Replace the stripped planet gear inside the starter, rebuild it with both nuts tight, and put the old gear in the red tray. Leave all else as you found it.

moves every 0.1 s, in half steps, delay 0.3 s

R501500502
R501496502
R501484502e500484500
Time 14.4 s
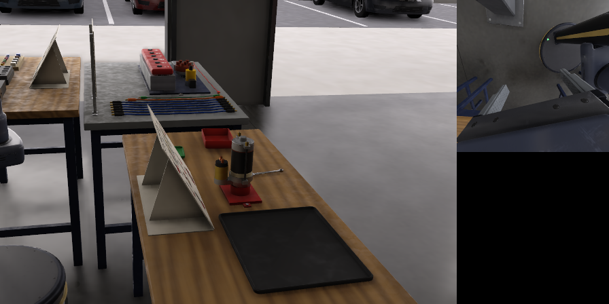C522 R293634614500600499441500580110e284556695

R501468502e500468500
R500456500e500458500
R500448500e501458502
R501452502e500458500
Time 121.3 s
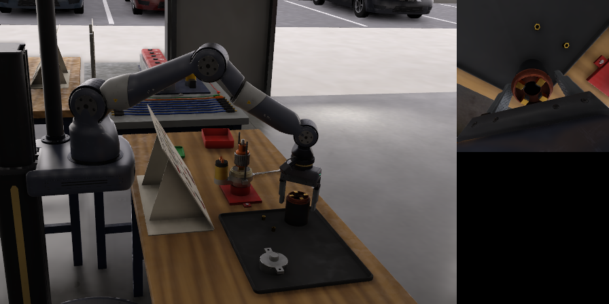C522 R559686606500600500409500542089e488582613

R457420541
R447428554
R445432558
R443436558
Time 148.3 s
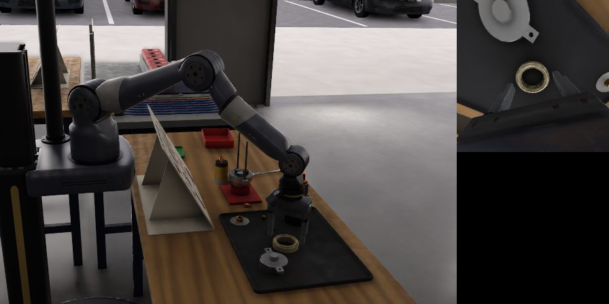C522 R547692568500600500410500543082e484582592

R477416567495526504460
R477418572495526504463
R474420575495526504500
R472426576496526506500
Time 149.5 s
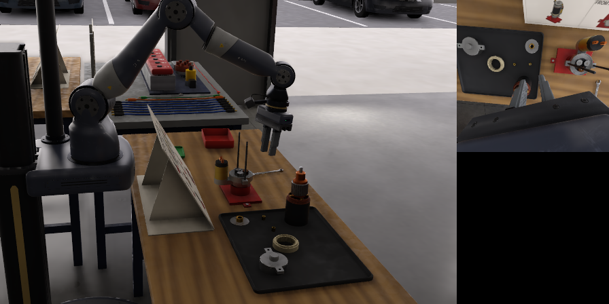C522 R533647613489599492444501583026e465548619

R467482602499526507500
R469496597499524507500
R478540564500518504500
R488584527501512502500
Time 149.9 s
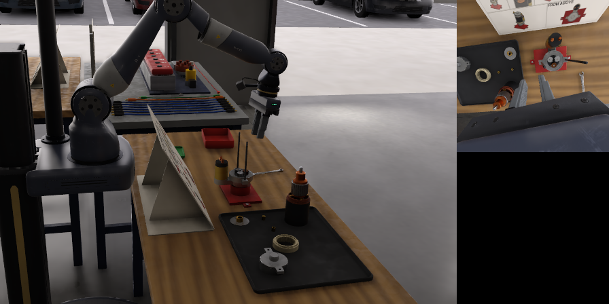C522 R526642636484599493462501592026e461545629

R496606506501508502500
R498606501
R497594499
R498574496
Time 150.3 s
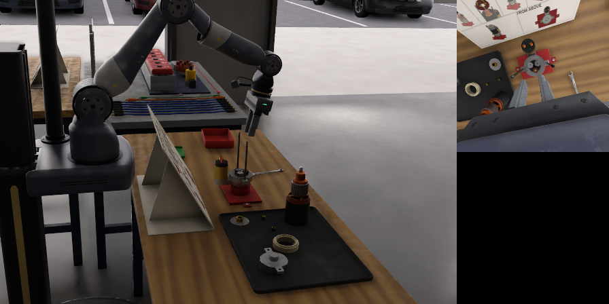C522 R522650651480598494475501597026e464549636

R499542498
hold
hold
hold
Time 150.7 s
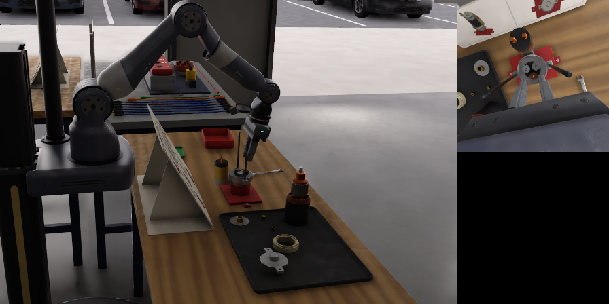C522 R522671651479598495477500597026e472558638

hold
hold
R498498496
hold
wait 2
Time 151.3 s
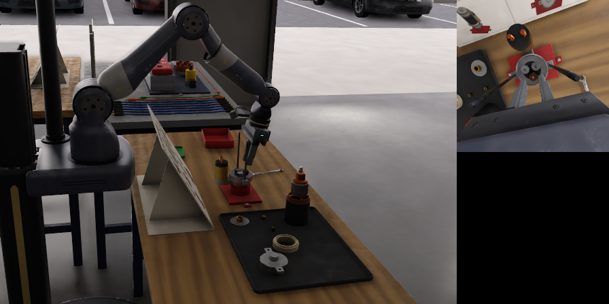C522 R522673651480598495477500597026e473559638

R497520499
R497540497
R497540497
R497526499
R497514499
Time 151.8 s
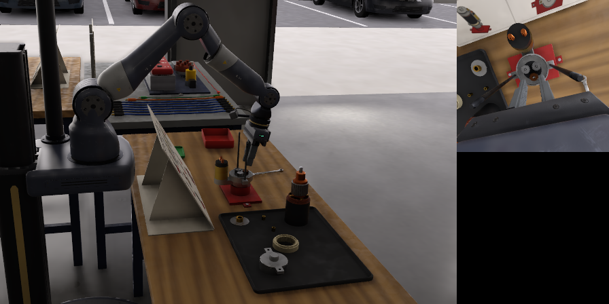C522 R522674651480598495477500597026e474560638

hold
hold
R499498498500500500474
hold
